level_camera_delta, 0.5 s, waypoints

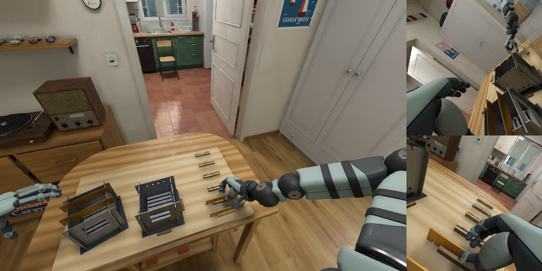R 81 577 345, -39 92 -1, -26 -10 96, 16, tips 13 25 104, 20 55 105, 5 53 105, -8 34 55. L -413 411 190, 29 91 30, -64 42 -65, 81, tips 13 22 96, 18 -101 97, 3 -102 98, -10 -102 95. Base. Camera 645, 0 63 77, 100 0 0

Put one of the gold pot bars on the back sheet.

R500521501500500500489t500510497i499495499m500495498r500500499 L500500500t500500500i500500500m500500499r500500500 B500500500
